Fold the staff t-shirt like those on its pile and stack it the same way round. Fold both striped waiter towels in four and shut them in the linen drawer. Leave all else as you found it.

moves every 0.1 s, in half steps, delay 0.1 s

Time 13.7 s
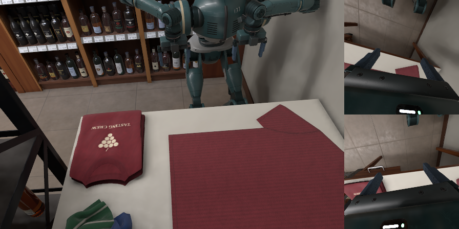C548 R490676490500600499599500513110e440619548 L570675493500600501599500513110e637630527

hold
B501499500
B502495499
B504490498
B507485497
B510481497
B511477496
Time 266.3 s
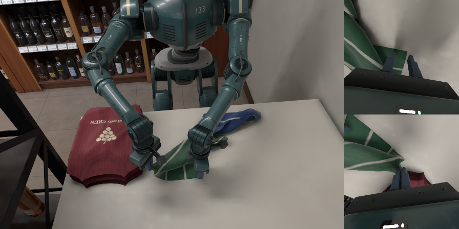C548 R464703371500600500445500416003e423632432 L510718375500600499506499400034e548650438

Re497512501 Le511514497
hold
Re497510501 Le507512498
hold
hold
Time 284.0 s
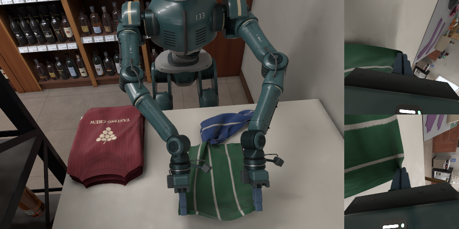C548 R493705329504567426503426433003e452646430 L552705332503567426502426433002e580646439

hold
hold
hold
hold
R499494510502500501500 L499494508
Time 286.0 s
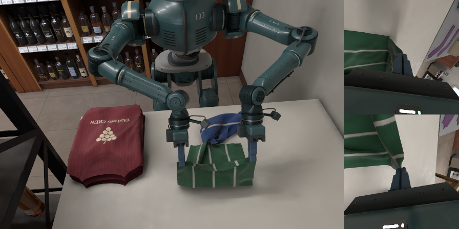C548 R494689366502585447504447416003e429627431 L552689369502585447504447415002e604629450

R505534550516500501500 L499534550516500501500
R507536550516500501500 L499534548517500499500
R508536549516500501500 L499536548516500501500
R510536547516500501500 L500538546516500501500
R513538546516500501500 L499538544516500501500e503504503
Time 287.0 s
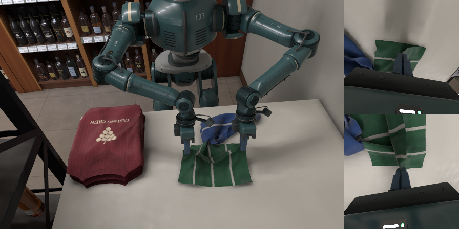C548 R500708391501597474504474404003e431635430 L552708393501596473505473404002e608634453

R504512514504500499500 L498512512506500500500
L499504504
L500500500
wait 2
R500502500 L500502500
R505508506502500501500 L501508504
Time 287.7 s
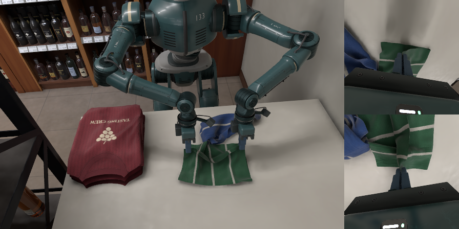C548 R500710393501597476504476403003e431636430 L551710395501597476505476403002e608635452

R511516512504500501500 L501518511502502501500
R517524518506500502500 L503526518504502501500
R522530524506500500500 L503530522506500500500
R521534526506500500500 L502534521506500500500
R516534522506500500500 L500536519506500500500
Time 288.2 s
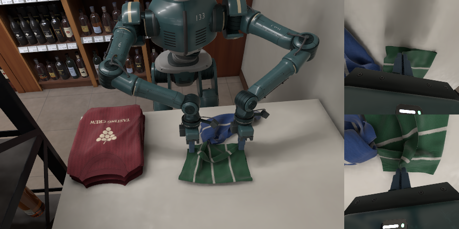C548 R505716398500598480504480402003e436640430 L552716399501598480504480402002e609638453

R510532514 L501530511
R502526507 L501522504504500501500
R499516502502500501500 L499514502
R499510502
R499508502
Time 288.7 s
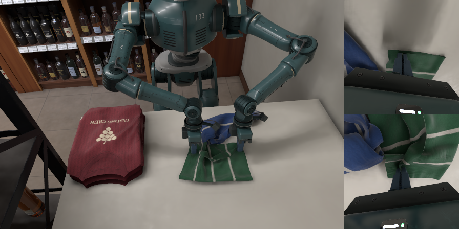C548 R506721399500598482504482402003e438643430 L552721401501598482504482402002e608640453

R499506502
L500506500
hold
R499504502 L499504502
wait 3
R494504500
R487504500
R479504500
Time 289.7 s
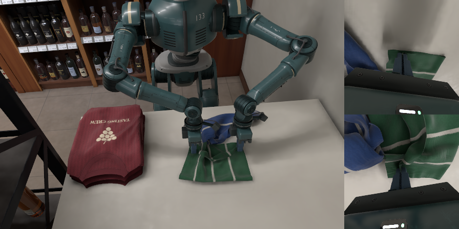C548 R505721400500598483504483402003e437643430 L552721401500598482504482402002e608640453

R473504498
R471504497
R471504497
R471504497
R471504497
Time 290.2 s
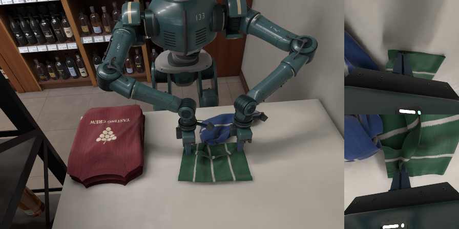C548 R499721399500598483504483402003e430642431 L552721401500598482504482402002e608640453

R471504497
R471504497
R476504497500500500500
R484504499
R490504499
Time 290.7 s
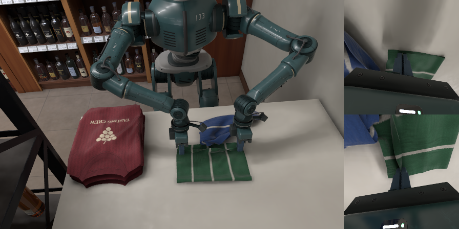C548 R493721399501598482504482402003e425642432 L552721401500598482504482402002e608640453

hold
hold
hold
hold
R496502499494500500500 L502502501494500498500
R496500501487500500500 L502500501486500498500
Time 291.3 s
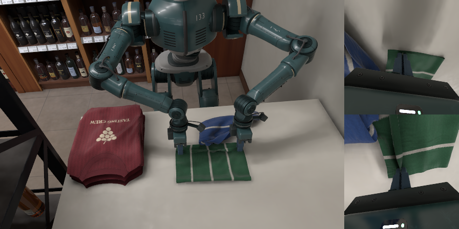C548 R492721399501598482504482402003e425642432 L552721401501598481504481402002e609640453

R496496501479500500500 L502496501479500500500
R496494501473500500500 L501494503473500498500
R496490501468500500500 L501490503469500499500
R497488501469500499500 L499488502471500499500
R499490502475500498500 L502490501477500499500e515520519
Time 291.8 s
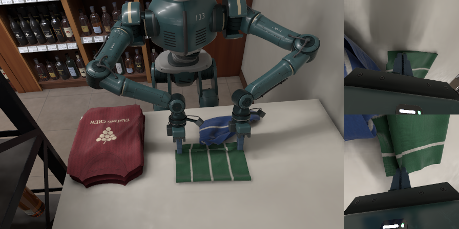C548 R491719399501592460504460408003e422640432 L552719401502592460504460409002e613642458

R499494502482500498500 L502492501482500498500e510522516
R499498502
hold
hold
hold
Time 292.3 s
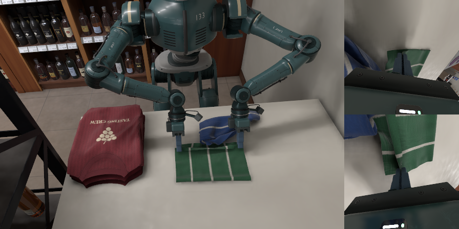C548 R491718400502587451504451413003e421641433 L553718402502587451503450413002e615644460

hold
R500496500498500499540 L500498500498500499540
R501492503498500499540 L499494502498500499540e506512508
R501490509498500499540 L498490508499500502540e505514510
R503488511500500500533 L498490512e507508511
R500490515 L498490514e507508511
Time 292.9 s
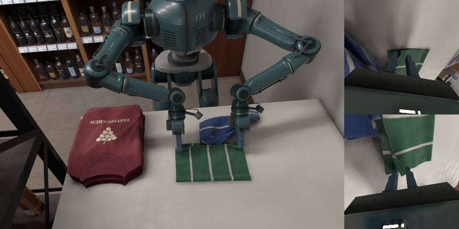C548 R492716401502586450504450414031e421640433 L552716403502586450504450414032e616646462

R500492515 L500492515e507510511
R500492515 L500490515e507508511
R500488515 L500488513e504504508
R499486510502500501500 L499486510503500499500e501500503
R499486508504500501500 L499486508504500499500
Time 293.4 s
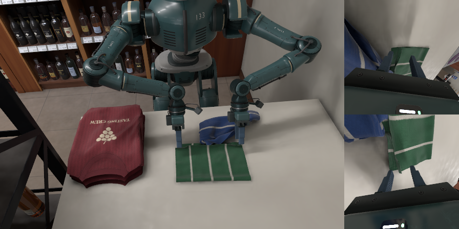C548 R491713405502587450504450413046e420638433 L552713407502587450504450413045e618647464

R498484506504500499500 L500484506504500501500
R499482504506500500500 L501484504504500501500
R501482504 L501484504506500500500
R501484504504500501500 L501482504506500500500
R501484504506500500500 L499482504504500499500
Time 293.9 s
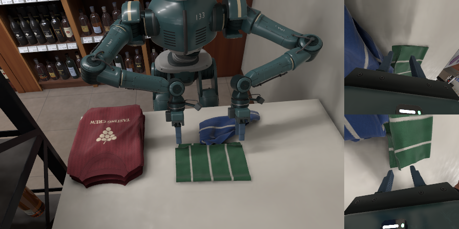C548 R491708406502589454504454411046e419635433 L552708408502589455504455411045e618645464

R499482504506500500500 L499482504504500499500
R499482504504500501500 L499484504506500500500
R501484504504500501500 L501484504
R501488504504500499500 L501486503504500501500
R499490502 L501490503
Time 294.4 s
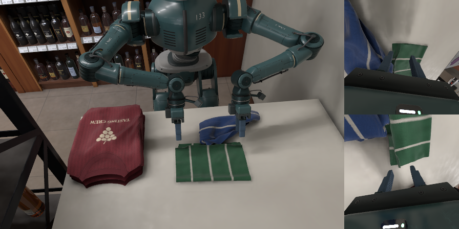C548 R491703407502591458504458409046e418632433 L552703409501591459504459409045e618643464

R499494502502500501500
hold
hold
hold
R500506494506500500492 L500504494506500500492
R500510485513500500500 L499510485513500500500
